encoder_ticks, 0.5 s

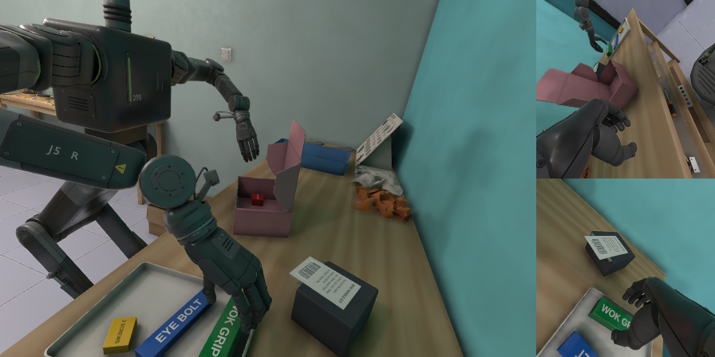R joints 77 72 -95 100 54 -43 48, 498 -394 75, 0 0 -100, 100 -4 0, 56, tips 15 11 125, 21 82 126, 4 82 125, -13 82 122, -27 85 110. L joints 49 91 -73 134 75 -30 -37, 323 274 104, 33 10 -94, -28 96 1, 29, tips 15 -25 124, 21 -69 125, 4 -69 125, -13 -70 121, -27 -72 109. Torso joints 300. Base. Camera 581 -699 423, -15 92 -37, 97 21 12
2924,2870,968,3188,2664,1560,2592,56,15,11,125,21,82,126,4,82,125,-13,82,122,-27,85,110,2604,3087,1219,3577,2905,1707,1631,29,15,-25,124,21,-69,125,4,-69,125,-13,-70,121,-27,-72,109,300,0,0,2048

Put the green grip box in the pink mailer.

2919,2868,971,3184,2661,1561,2592,56,15,10,125,21,82,126,4,82,125,-13,83,122,-27,85,110,2604,3087,1219,3576,2905,1707,1631,30,15,-24,124,21,-69,125,4,-69,125,-13,-71,121,-27,-72,110,301,0,0,2048
